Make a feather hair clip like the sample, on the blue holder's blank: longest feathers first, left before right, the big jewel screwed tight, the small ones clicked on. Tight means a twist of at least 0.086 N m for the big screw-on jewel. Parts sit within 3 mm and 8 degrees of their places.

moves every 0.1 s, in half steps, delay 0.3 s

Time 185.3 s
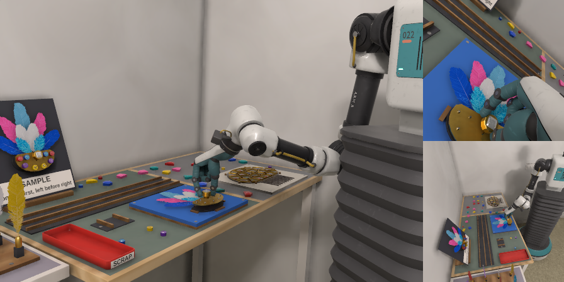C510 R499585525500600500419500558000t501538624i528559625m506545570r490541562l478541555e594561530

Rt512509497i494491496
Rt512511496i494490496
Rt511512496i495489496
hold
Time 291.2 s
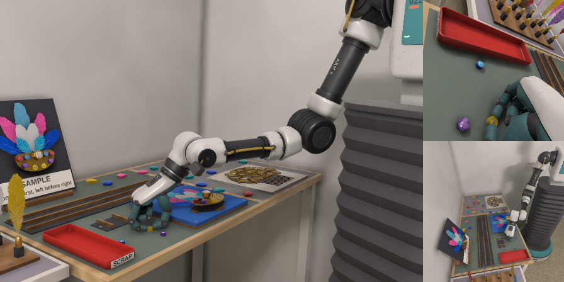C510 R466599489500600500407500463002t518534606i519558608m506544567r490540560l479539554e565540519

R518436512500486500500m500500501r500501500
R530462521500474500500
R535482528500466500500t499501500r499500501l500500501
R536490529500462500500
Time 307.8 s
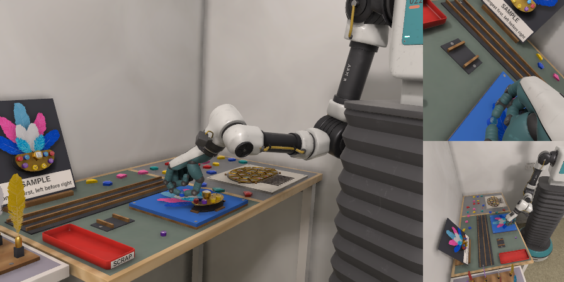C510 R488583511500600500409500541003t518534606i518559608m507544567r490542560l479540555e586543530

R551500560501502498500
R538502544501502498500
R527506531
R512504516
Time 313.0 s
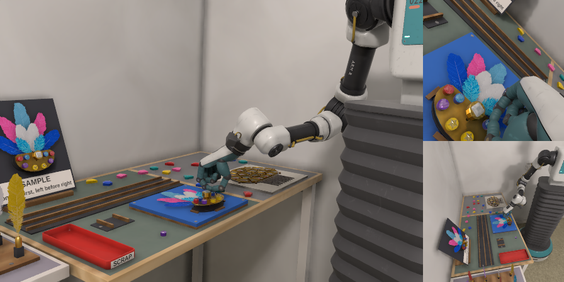C510 R503588532500600500410500543000t517540607i519551608m506543572r490540564l479539558e598533557

R504524497500502500500t501506497i501494497m500500497r500501498l501501498
R504524497r500500497l501501498
R504524497m500500497r500500497l500501498
Rm500500497r500501497l500500498
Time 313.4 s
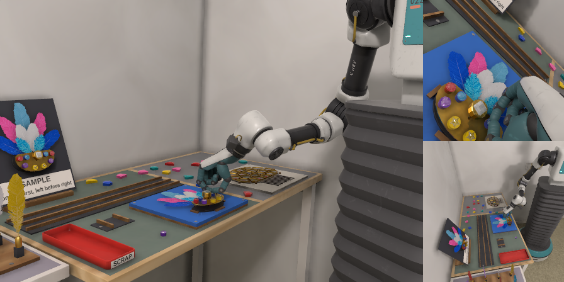C510 R503589531499600500410499543000t517540605i520550606m506543569r490541561l478540555e598534556

Rl500500498
hold
R505518496i500495499m500501499r499501499
R501488489502502496500t501502500i499499500m500501502r499500501l500500501
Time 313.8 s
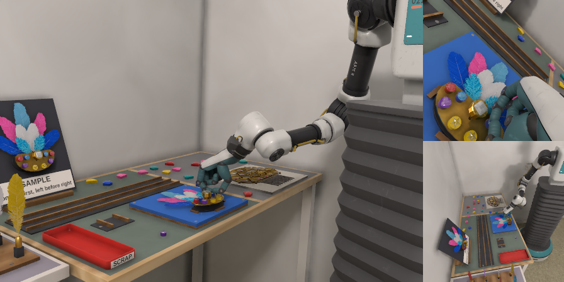C510 R503589531498600500410498543000t517540604i520550605m506544565r490542558l479541553e598534556

R492460477502506496500t501495502i499507502m500500506r500499504l501498503
R471462450501518498500t501490503i498513502m500499509r500498508l500499504
R457484421500532500500t500491501l500499503
R450502404500540500500t500494500m500500505r500499505l500500502
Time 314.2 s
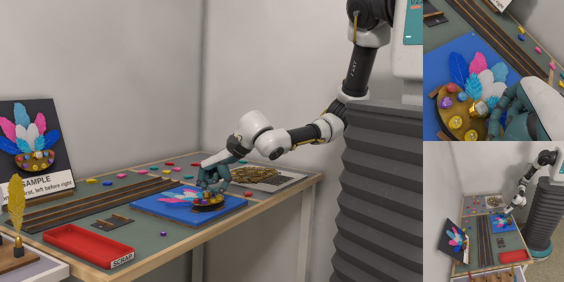C510 R502586530500600500411500545000t517539605i519553607m507544566r490542558l479540553e597535554

R447508402502540501500r500500502l500500502
R445512406502540501500
R445512408500540500500l501500502
R445510408500540500500l501500502
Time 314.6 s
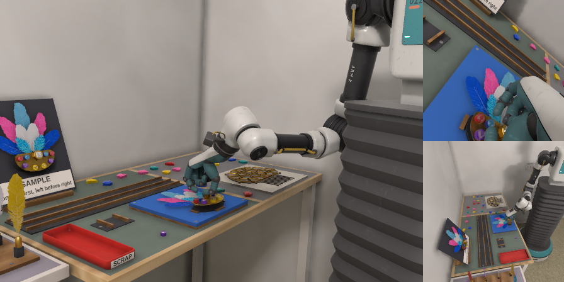C510 R493585512499600500425500566008t517530606i518564608m507543574r490540566l478539557e587545523

R448510408500538500500
R453514415500534500500
R462518429500530500500
R477524455500518500500
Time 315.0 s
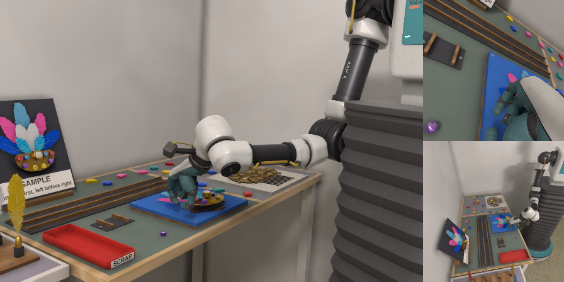C510 R481588493500600500447500585009t517530606i518564608m507543574r490540566l479539559e571541499

R490530476
R499522493
hold
hold
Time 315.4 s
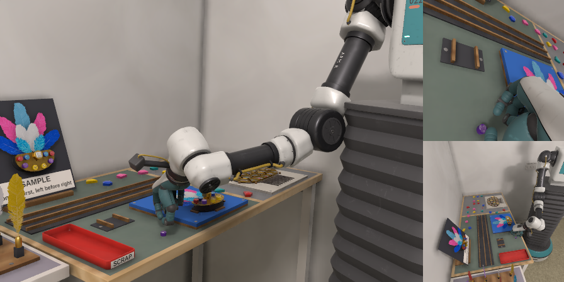C510 R475594483500600501459500591009t517530606i518564608m507543574r490540566l479539559e560534488

hold
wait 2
R504496502
R505496503
hold
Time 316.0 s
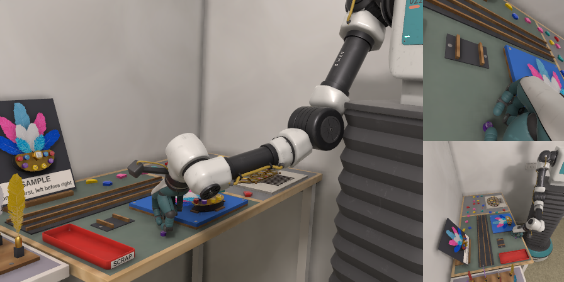C510 R475595482500600500459500591009t517530606i518564608m507543574r490540566l479539559e560533488

hold
hold
R504508497
R505518498
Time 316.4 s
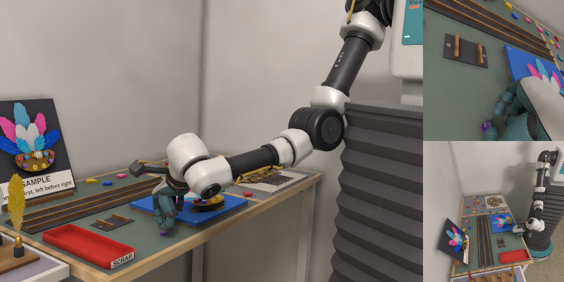C510 R475595483500600500459500591009t517530606i518564608m507543574r490540566l479539559e560534488

R505522498
R503516499
R503508499
hold
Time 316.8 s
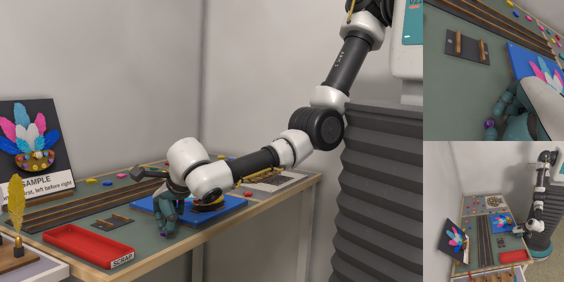C510 R476598483500600500459500591009t517530606i518564608m507543574r490540566l479539559e560534488

hold
Rt500505500i500495500
hold
Ri501495500
Rt500499500i500499500
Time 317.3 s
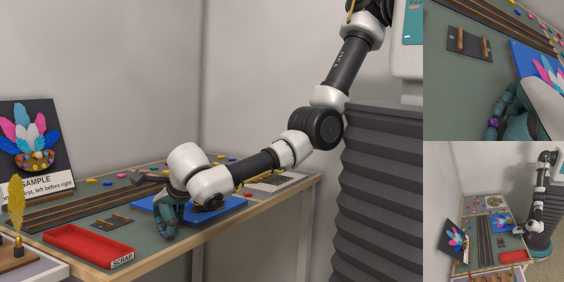C510 R476599483500600500459500591007t517531606i518563608m507543574r490540566l479539559e560533488

Rt500499499i500498499m500500499r500500499
Rt501501498i501496498m500500497r500500497l500500497
Ri501497498
Rt501504499i501496499m500500497r500500497
